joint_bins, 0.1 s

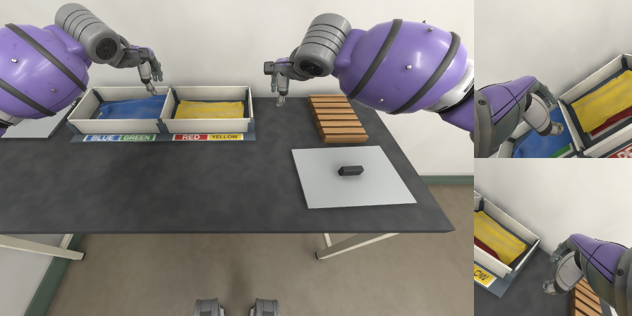R joints 107 41 -80 102 44 -71 62, 618 -115 152, 13 1 -99, 99 6 13, 43, tips 15 18 124, 21 76 125, 4 76 125, -13 76 122. L joints 95 48 -60 90 47 -65 39, 665 243 158, 15 0 -99, -99 1 -15, 44, tips 15 -17 125, 21 -76 125, 4 -76 125, -13 -77 122. Torso joints 400. Base. Head 0 54. Camera 169 0 470, 58 0 -81, 0 -100 0

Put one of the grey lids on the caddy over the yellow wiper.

126 138 129 136 130 129 126 115 128 128 128 128 128 128 128 128 128 128 128 128 127 132 129 130 131 128 126 117 128 128 128 128 128 128 128 128 128 128 128 128 128 128 128 128 128 128
